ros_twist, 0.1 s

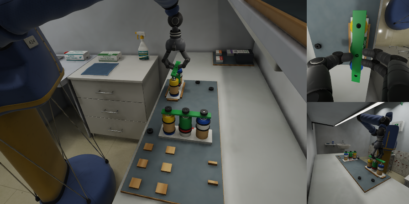R 814 60 164, 0 -1 -100, -91 42 0, 21, tips 0 -24 159, 15 20 160, -15 20 160. Camera 560 -896 600, 9 82 -56, 98 -16 -8

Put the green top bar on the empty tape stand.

twist: {linear: {x: 0.005, y: -0.007, z: -0.045}, angular: {x: 0.00, y: 0.00, z: 0.00}}
gripper: {position: 0.007}
thumb: {thumb_x: 0.000, thumb_y: 0.000, thumb_z: 0.000}
index: {index_x: 0.000, index_y: 0.000, index_z: 0.000}
middle: {middle_x: 0.000, middle_y: 0.000, middle_z: 0.000}
